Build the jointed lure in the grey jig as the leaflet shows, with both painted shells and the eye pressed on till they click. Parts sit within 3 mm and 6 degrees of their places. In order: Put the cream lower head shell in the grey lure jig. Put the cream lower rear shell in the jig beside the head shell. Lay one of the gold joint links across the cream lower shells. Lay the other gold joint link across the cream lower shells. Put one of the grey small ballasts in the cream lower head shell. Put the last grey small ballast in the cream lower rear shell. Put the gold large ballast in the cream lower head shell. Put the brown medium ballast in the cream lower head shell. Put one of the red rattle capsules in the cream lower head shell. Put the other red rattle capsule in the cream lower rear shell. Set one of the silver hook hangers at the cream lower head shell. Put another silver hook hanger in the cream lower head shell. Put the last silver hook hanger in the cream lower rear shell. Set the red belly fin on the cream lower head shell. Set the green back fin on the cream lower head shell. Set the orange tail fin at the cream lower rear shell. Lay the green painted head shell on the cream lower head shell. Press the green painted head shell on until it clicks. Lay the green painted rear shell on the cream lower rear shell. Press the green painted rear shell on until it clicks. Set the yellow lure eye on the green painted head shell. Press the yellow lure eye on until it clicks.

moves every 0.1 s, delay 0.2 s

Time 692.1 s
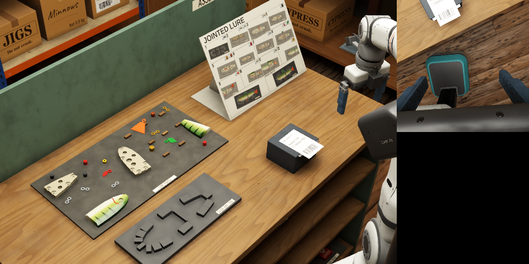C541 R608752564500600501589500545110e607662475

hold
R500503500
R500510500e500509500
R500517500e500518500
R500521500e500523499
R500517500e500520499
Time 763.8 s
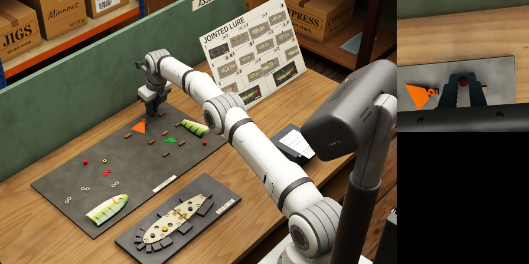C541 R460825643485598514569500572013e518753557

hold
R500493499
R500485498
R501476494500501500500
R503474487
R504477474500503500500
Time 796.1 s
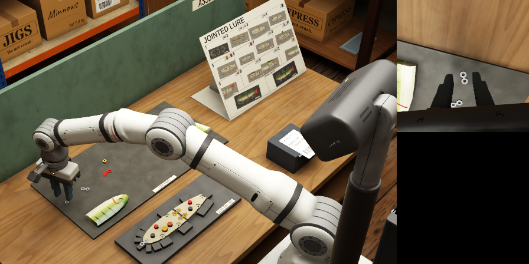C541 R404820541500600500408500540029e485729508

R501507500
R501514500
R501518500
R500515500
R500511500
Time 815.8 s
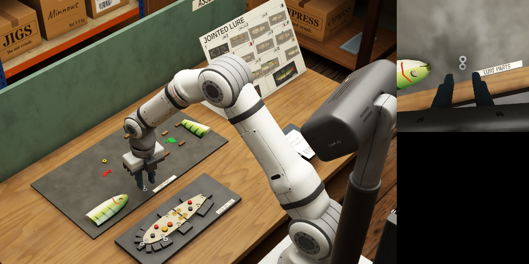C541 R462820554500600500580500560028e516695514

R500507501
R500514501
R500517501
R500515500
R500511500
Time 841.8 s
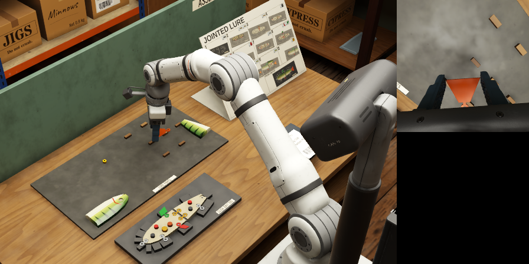C541 R468812599488599501502499600053e524705535

R523500473501545503500
R524499474502545503500
R524500474502545503500
R524500474503544503500
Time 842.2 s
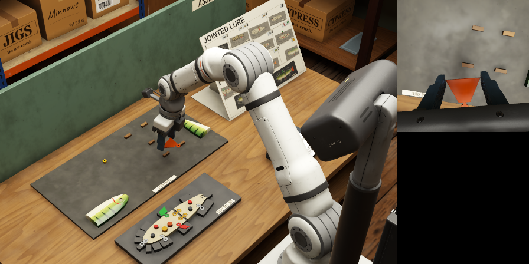C541 R478812588487598511562499579053e530693525

R524500475504544502500
R524500476504543501500
R524500476504542501500
R525501476504542500500
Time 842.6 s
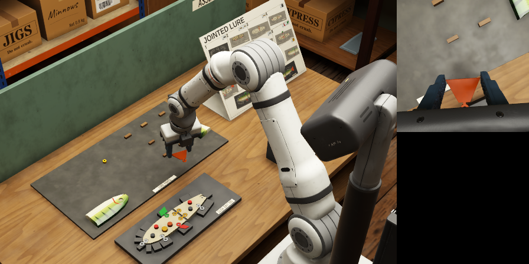C541 R488812578494597522596500528053e533686516

R525500475504543499500
R526502473504544499500
R528503470505545499500
R530506468504538498500
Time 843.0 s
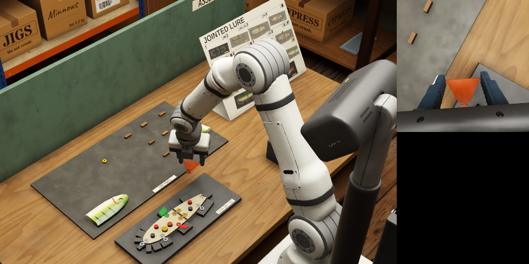C541 R498812567509596527595500469053e534683510

R529508467503527498500
R523511474501515499500
R514511483
R506509493
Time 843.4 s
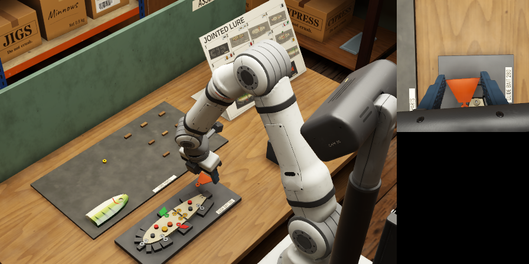C541 R509815555521595525575500434053e534681506

hold
hold
hold
R500507500
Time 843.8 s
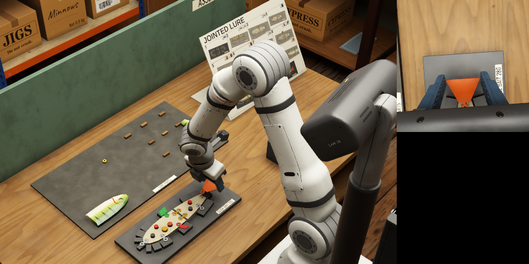C541 R511818553522595524574500433053e534682507

R500513500500499500500
R499512500
R499506500
R500503500
R500503500
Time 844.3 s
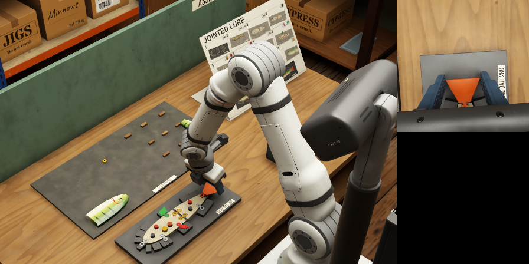C541 R511822553522595524575500433053e531684509

hold
R500501500
hold
hold
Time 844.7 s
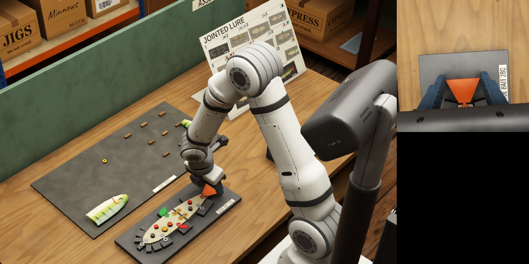C541 R511823553522595524575500433053e530684509

hold
hold
R501500499
hold
hold
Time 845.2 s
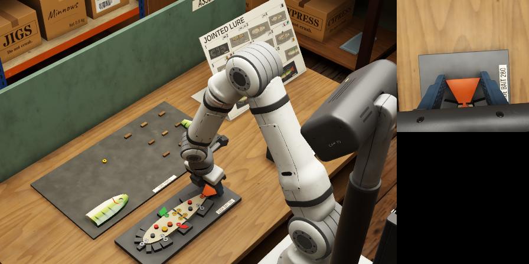C541 R511823553522595524575500433053e530684509

R500500500502500499500
R500500501503500498500
R500500500503500497500
R500500500503500497500
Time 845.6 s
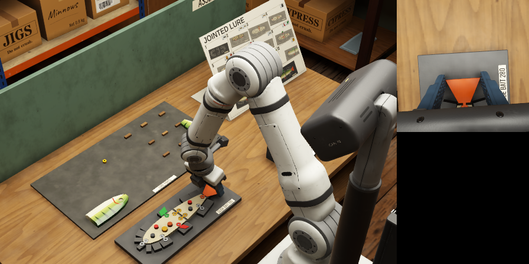C541 R511823553523594526575500433053e530684509

hold
R500500500
hold
hold
